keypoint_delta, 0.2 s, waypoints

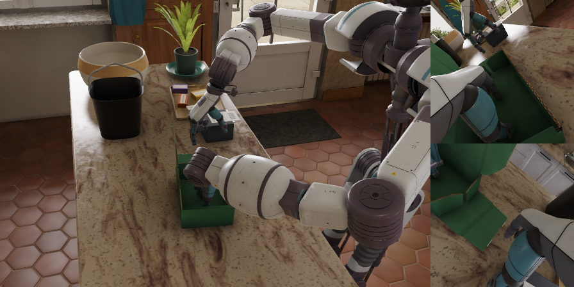R 6 877 1400, 26 96 8, -92 28 -29, 68, tips 21 -2 153, 21 118 155, 9 54 93. L -4 915 1066, -1 100 0, 12 0 -99, 38, tips 21 -18 153, 22 -97 154, 9 -55 93. Base. Camera 938, 2 55 84, 100 -3 0

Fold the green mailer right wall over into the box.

R497499499504499502495501499t500500500i500500500m500500499 L499520500503500493501501501t501498500i499493501m500500500 B500500500
